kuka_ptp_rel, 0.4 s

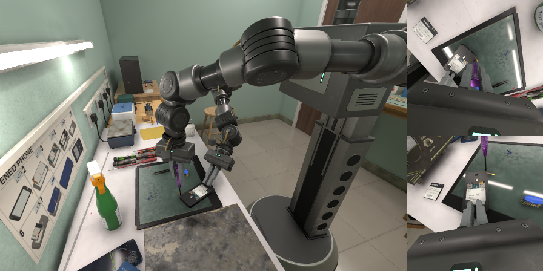R joints 62 6 -106 88 -8 -45 -91, 536 126 30, 57 54 -62, 68 -73 0, 8. L joints 96 7 -127 59 -61 24 28, 645 168 117, 0 0 -100, 88 -48 0, 15. Torso joints 739. Camera 636 651 521, -14 -87 -48, -99 16 0

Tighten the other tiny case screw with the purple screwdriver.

R: PTP_REL {A1 0.00, A2 -0.03, A3 0.04, A4 0.00, A5 -0.07, A6 -0.05, A7 0.01}
R: GRIP(9.0)
L: PTP_REL {A1 -0.15, A2 -0.09, A3 0.61, A4 0.00, A5 -0.27, A6 -0.47, A7 -50.84}
L: GRIP(0.3)
